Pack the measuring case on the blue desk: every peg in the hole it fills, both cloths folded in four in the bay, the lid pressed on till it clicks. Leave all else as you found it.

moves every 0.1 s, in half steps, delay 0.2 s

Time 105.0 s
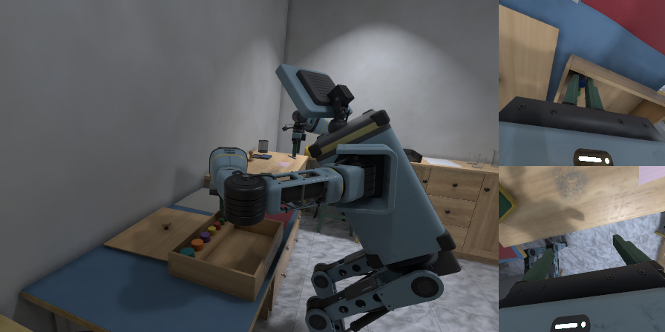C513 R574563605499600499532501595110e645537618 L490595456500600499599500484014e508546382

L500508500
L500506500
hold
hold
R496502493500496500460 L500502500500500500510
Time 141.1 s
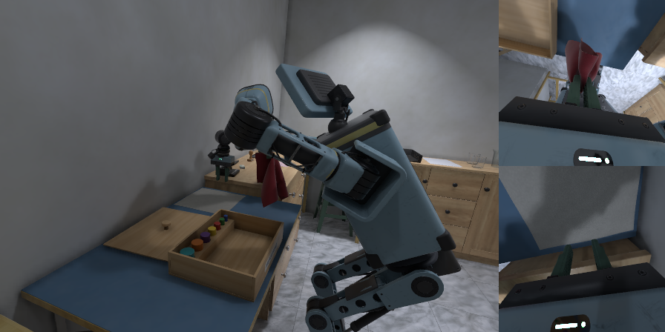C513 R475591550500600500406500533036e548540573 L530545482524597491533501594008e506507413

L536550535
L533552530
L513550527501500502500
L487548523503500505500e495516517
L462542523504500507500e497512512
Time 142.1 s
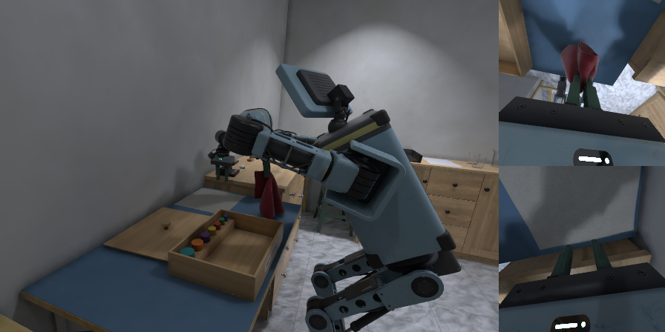C513 R474591550500600500406500533036e548540573 L527568497516598494533500594008e503515424

L441540519506500516500
L443538517506500516500e498508506
L453532514504500514500
L466520509504500509500
L484510506501500504500
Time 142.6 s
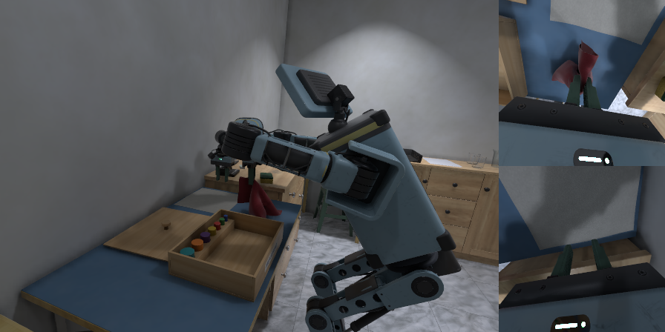C513 R474591550500600500406500533036e548540573 L510579503502600499533500594008e502520426

hold
L500500500
hold
hold
hold
hold
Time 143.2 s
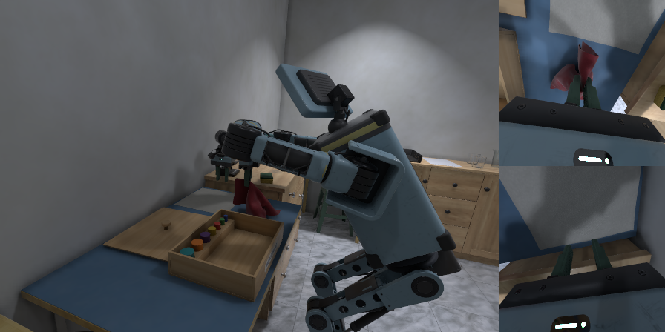C513 R475591550500600500406500533036e548540573 L508580504500600500533500594008e502521427

hold
hold
L500502500
L502514499
L504528499
L507542498
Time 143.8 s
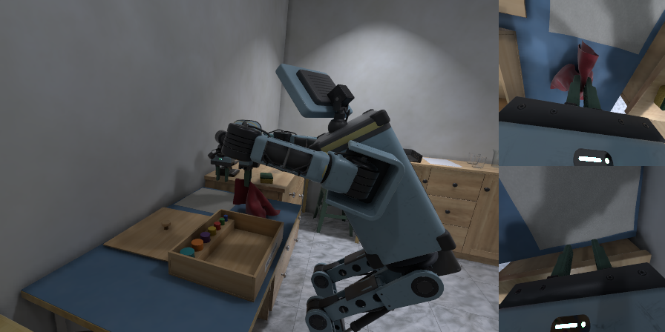C513 R475591550500600500406500533036e548540573 L508581503500600500533500594008e502521427

L507550498
L507554498
L509554498
L509556496e497524503
L507554498e498520501
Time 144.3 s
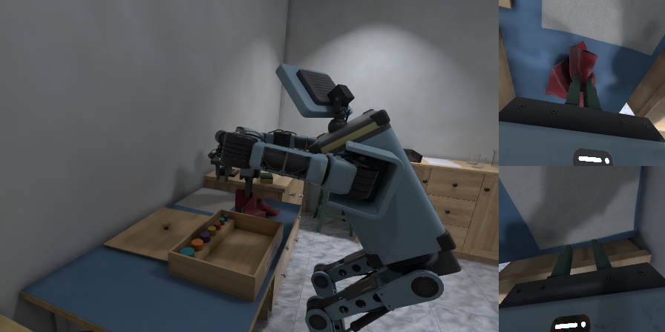C513 R474591550500600500406500533036e548540573 L510593503500600500533500594008e501527427

L505544497
L504532499500500500532
hold
L502500501500500500540
L500484500500500500536
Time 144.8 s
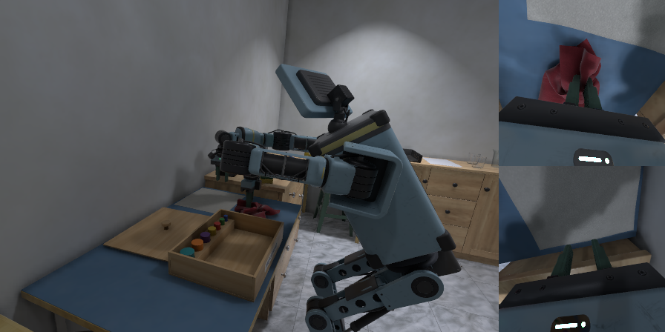C513 R474591550500600500406500533036e548540573 L511604502500600500533500594024e500533428

L501474498
L501462498
L501452498
L503446497
L508444492e505466489
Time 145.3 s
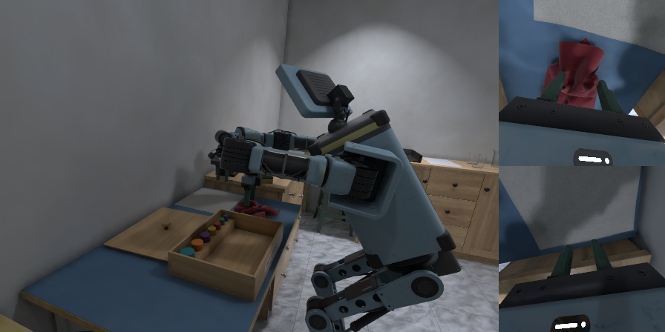C513 R474591550500600500406500533036e548540573 L511596502500600500533500594060e500529427

L513434485e506458479
L516426480e508454477
L519424476
L519430478500500500500
L513448485
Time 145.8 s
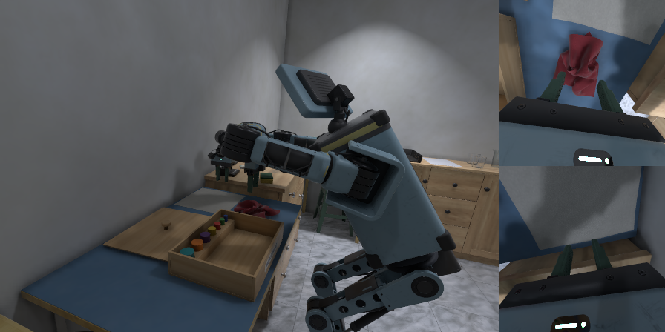C513 R475591550500600500406500533036e548540573 L514580498500600500533500594060e501521423

L509468490
L505484495
hold
hold
hold
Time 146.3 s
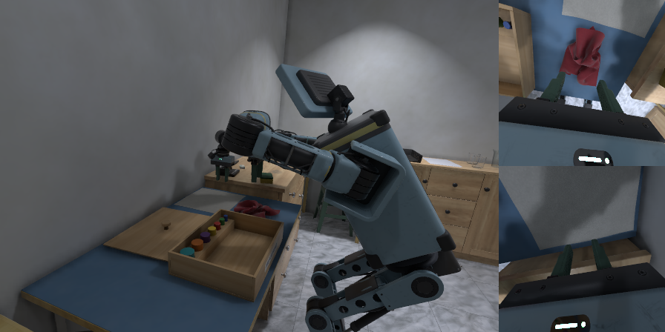C513 R474591550500600500406500533036e548540573 L517570495500600500533500594060e503515419

hold
L494502500500504500476
L485502500500510500500
L475504501500518500500
L466506503500524500500
L458506503500530500500
L454506502500536500500
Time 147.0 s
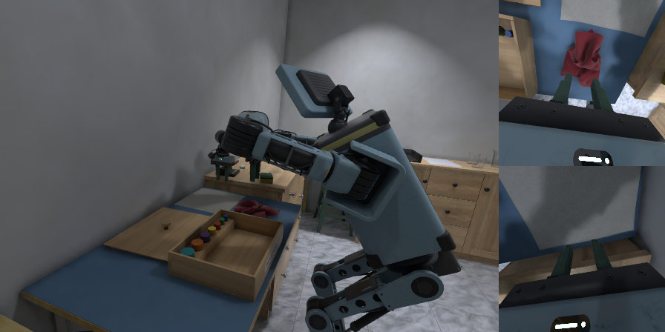C513 R475591550500600500406500533036e548540573 L514571495500600500540500592036e503516419

L451508503500536500500
L451508503499536502500e498510501
L451508503499536502500e499504504
L451508503499536502500
L451508503500536500500
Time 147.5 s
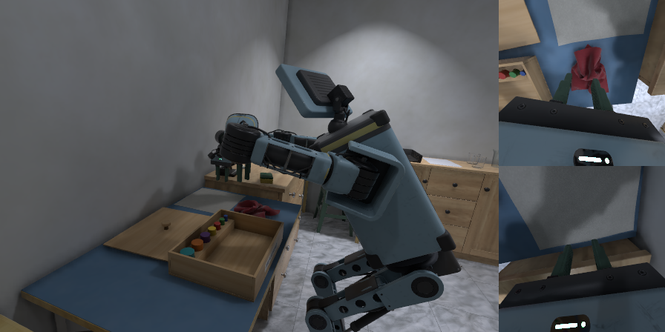C513 R474591550500600500406500533036e548540573 L501573496500600500569500573036e501520420

L453508504500538500500
L453508504499538502500
L451508503501536502500
L452508501502536501500
L452508501500536500500
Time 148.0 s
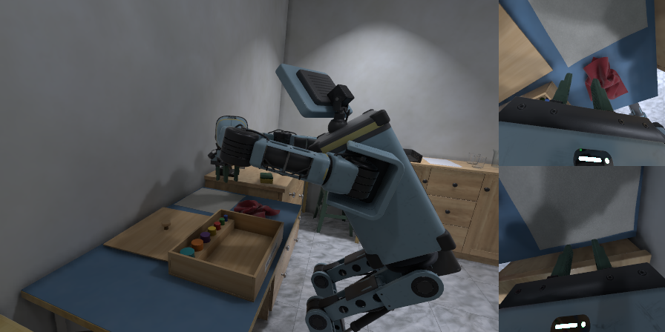C513 R474591550500600500406500533036e548540573 L488575498500600500589500545036e501524422

L451508503499536502500
L451508503499536502500
L451508503499536502500
L451506503499536502500e502500523
L453508504500538500500
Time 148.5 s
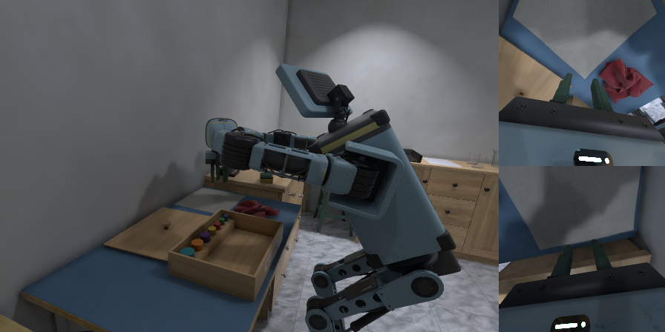C513 R475591550500600500406500533036e548540573 L476577499500600500599500517036e500527426

L454508502500538500500
L458512503499536502500
L464514502499534502500
L473516501500528500500
L479520500500522500500
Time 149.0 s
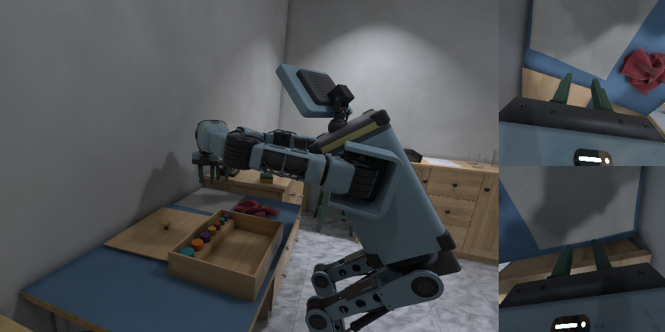C513 R474591550500600500406500533036e548540573 L464579500500600500599500483036e501529433

L481534501
L481548501
L487544501499500502500
L496532501
L500516500
